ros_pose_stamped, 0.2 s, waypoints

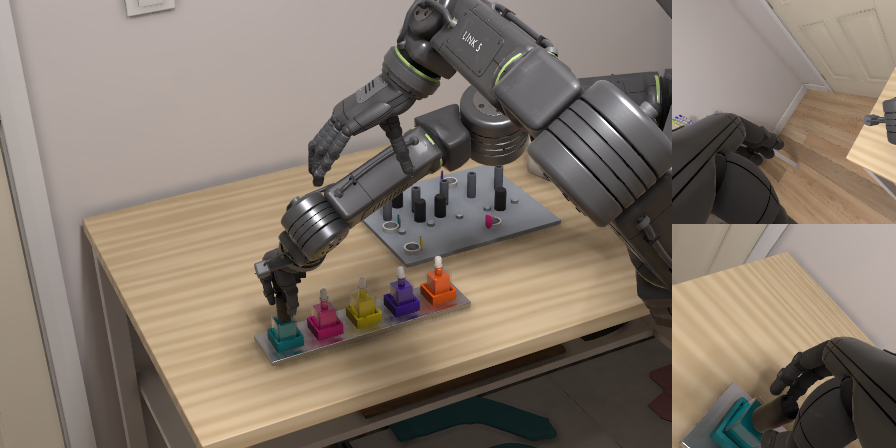R 629 50 78, 0 -1 -100, 76 -65 1, 27, tips 9 20 103, 21 59 105, 5 59 105, -8 36 49, -18 34 45. L 433 218 412, 0 0 -100, -93 -38 0, 81, tips 13 10 103, 18 -89 104, 3 -90 105, -11 -90 102, -24 -88 86. Base. Camera 35 1256 993, 33 -80 -51, -93 -36 -4
right_pose: {position: {x: 0.6292, y: 0.0502, z: 0.0779}, orientation: {x: 0.909, y: 0.416, z: 0.000, w: 0.003}}
right_gripper: {position: 0.0268}
right_thumb: {thumb_x: 0.0090, thumb_y: 0.0197, thumb_z: 0.1035}
right_index: {index_x: 0.0210, index_y: 0.0589, index_z: 0.1049}
right_middle: {middle_x: 0.0046, middle_y: 0.0592, middle_z: 0.1045}
right_ring: {ring_x: -0.0081, ring_y: 0.0356, ring_z: 0.0492}
right_little: {little_x: -0.0184, little_y: 0.0340, little_z: 0.0447}
left_pose: {position: {x: 0.4334, y: 0.2178, z: 0.4119}, orientation: {x: 0.831, y: -0.557, z: -0.001, w: 0.000}}
left_gripper: {position: 0.0806}
left_thumb: {thumb_x: 0.0127, thumb_y: 0.0103, thumb_z: 0.1033}
left_index: {index_x: 0.0177, index_y: -0.0890, index_z: 0.1042}
left_middle: {middle_x: 0.0033, middle_y: -0.0895, middle_z: 0.1052}
left_ring: {ring_x: -0.0105, ring_y: -0.0901, ring_z: 0.1021}
left_little: {little_x: -0.0237, little_y: -0.0879, little_z: 0.0857}
base: {forward: 0.0000, left: 0.0000, turn_left: 0.000}

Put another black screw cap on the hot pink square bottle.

right_pose: {position: {x: 0.6272, y: 0.0279, z: 0.1179}, orientation: {x: 0.909, y: 0.416, z: -0.001, w: 0.003}}
right_gripper: {position: 0.0287}
right_thumb: {thumb_x: 0.0110, thumb_y: 0.0191, thumb_z: 0.1046}
right_index: {index_x: 0.0212, index_y: 0.0602, index_z: 0.1051}
right_middle: {middle_x: 0.0055, middle_y: 0.0596, middle_z: 0.1054}
right_ring: {ring_x: -0.0081, ring_y: 0.0346, ring_z: 0.0522}
right_little: {little_x: -0.0186, little_y: 0.0340, little_z: 0.0464}
left_pose: {position: {x: 0.4329, y: 0.2173, z: 0.4122}, orientation: {x: 0.829, y: -0.559, z: 0.000, w: 0.000}}
base: {forward: -0.0006, left: -0.0007, turn_left: 0.001}
